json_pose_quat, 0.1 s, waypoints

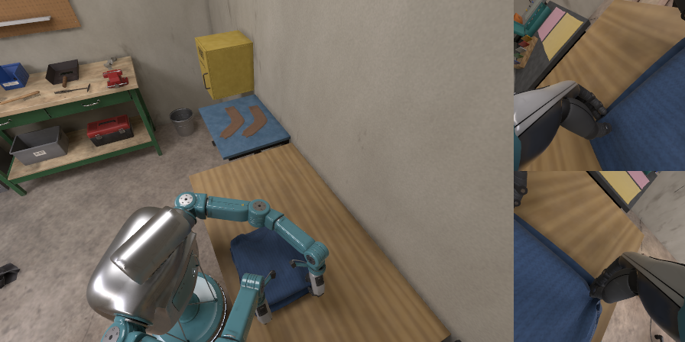R 480 -31 862, -19 28 -94, 54 -77 -34, 0, tips 15 41 125, 21 49 125, 4 47 125. L 660 96 860, -18 26 -95, -54 78 32, 18, tips 15 -30 125, 21 -62 126, 5 -63 125. Base. Camera 527 -250 1924, -15 65 -75, 98 20 -2
{"right": {"position": [0.480, -0.031, 0.862], "rotation": [0.166, -0.939, -0.296, 0.051], "gripper": 0.000, "thumb": [0.015, 0.041, 0.125], "index": [0.021, 0.049, 0.125], "middle": [0.004, 0.047, 0.125]}, "left": {"position": [0.660, 0.096, 0.860], "rotation": [0.049, 0.297, -0.941, -0.155], "gripper": 0.018, "thumb": [0.015, -0.030, 0.125], "index": [0.021, -0.062, 0.126], "middle": [0.005, -0.063, 0.125]}, "base": [0.000, 0.000, 0.000]}

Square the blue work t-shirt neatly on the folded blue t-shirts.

{"right": {"position": [0.481, -0.031, 0.861], "rotation": [0.162, -0.940, -0.296, 0.053], "thumb": [0.021, 0.080, 0.101], "index": [0.017, 0.023, 0.110], "middle": [0.005, 0.033, 0.117]}, "left": {"position": [0.658, 0.099, 0.861], "rotation": [0.057, 0.295, -0.936, -0.181], "gripper": 0.005, "thumb": [0.015, -0.037, 0.125], "index": [0.021, -0.055, 0.126], "middle": [0.005, -0.056, 0.125]}}
